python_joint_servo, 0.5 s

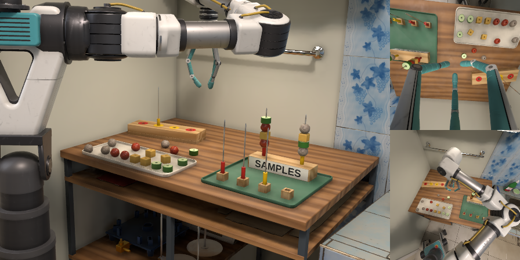R joints 89 84 -67 117 98 -107 9, 448 -475 257, 1 0 -100, 90 43 1, 31, tips 0 -22 200, 19 11 200, -19 11 199. Torso joints 327. Base. Camera -1043 -327 501, 96 -7 -26, -7 -100 2
arm.servo_j([1.555, 1.458, -1.170, 2.048, 1.710, -1.864, 0.161])
arm.gripper.move(0.031)
arm.move_thumb(0.000, -0.022, 0.200)
arm.move_index(0.019, 0.011, 0.200)
arm.move_middle(-0.019, 0.011, 0.199)
torso.move(0.327)
base.move(0.000, 0.000, 0.000)

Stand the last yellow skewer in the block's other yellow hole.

arm.servo_j([1.588, 1.820, -1.201, 2.214, 1.782, -1.829, 0.033])
